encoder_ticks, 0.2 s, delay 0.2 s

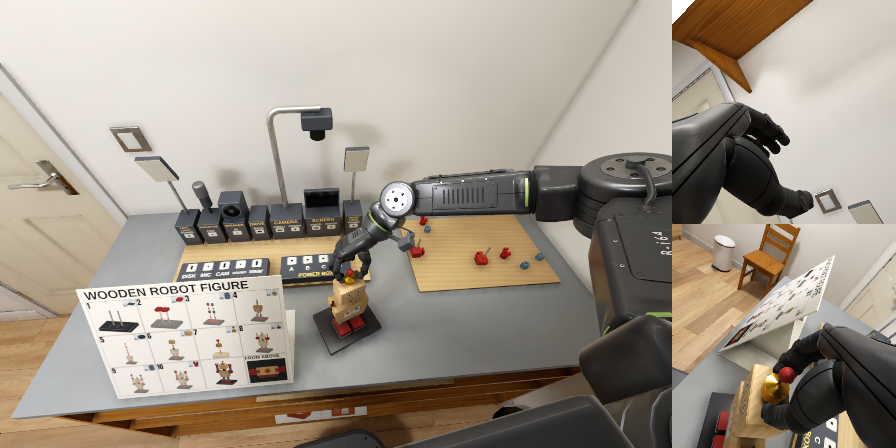R joints 88 49 -112 103 122 -44 -43, 425 -116 1086, -25 3 -97, 15 99 -1, 28, tips 12 19 104, 20 60 105, 6 60 105, -8 34 51, -18 33 46. L joints 142 110 -116 137 48 -39 54, 460 361 1430, 78 -19 -59, -62 -13 -77, 50, tips 13 -8 104, 17 -71 106, 3 -70 105, -11 -71 102, -23 -72 92. Torso joints 932. Base. Head -12 48. Camera 129 -17 1600, 65 -14 -74, -21 -98 0
3047,2603,771,3219,3431,1544,1557,28,12,19,104,20,60,105,6,60,105,-8,34,51,-18,33,46,3665,3302,724,3607,2589,1602,2667,50,13,-8,104,17,-71,106,3,-70,105,-11,-71,102,-23,-72,92,932,0,0,2048,1907,2594

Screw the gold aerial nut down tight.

3012,2445,825,3031,3508,1212,1150,29,12,19,104,20,60,105,6,60,105,-8,34,54,-18,34,47,3665,3304,724,3610,2589,1602,2666,50,12,-8,104,18,-71,106,3,-70,105,-11,-71,102,-23,-72,92,932,0,0,2048,1907,2594
